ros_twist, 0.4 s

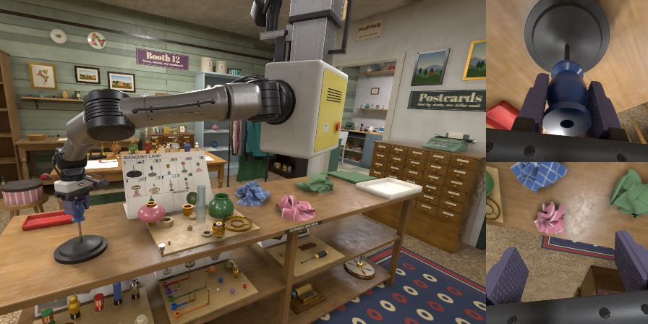R 351 -435 587, 0 0 -100, 0 -100 0, 94. L 558 518 160, 0 0 -100, -36 93 0, 39. Base. Camera -319 811 524, 56 -80 -23, -81 -58 6

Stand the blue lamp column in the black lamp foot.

right_twist: {linear: {x: 0.000, y: 0.000, z: 0.000}, angular: {x: 0.00, y: 0.00, z: 0.00}}
right_gripper: {position: 0.094}
left_twist: {linear: {x: 0.000, y: -0.001, z: -0.032}, angular: {x: 0.00, y: 0.00, z: 0.00}}
left_gripper: {position: 0.028}
cmd_vel: {linear: {x: 0.000, y: 0.000}, angular: {z: 0.000}}
